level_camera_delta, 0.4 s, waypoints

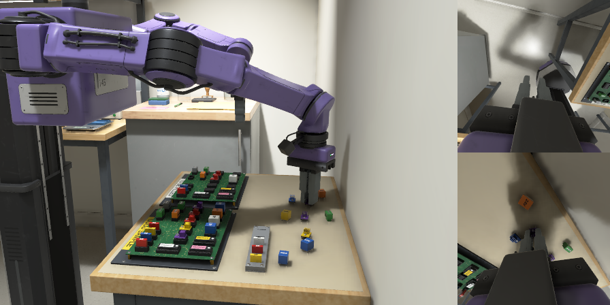R 181 335 906, 0 100 0, 80 0 -60, 9. L 36 230 1370, 1 100 0, -14 0 -99, 19. Base. Camera 357, 0 24 97, 100 1 0

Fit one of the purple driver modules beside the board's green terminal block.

R496471504500495500491 L500500500 B500500500
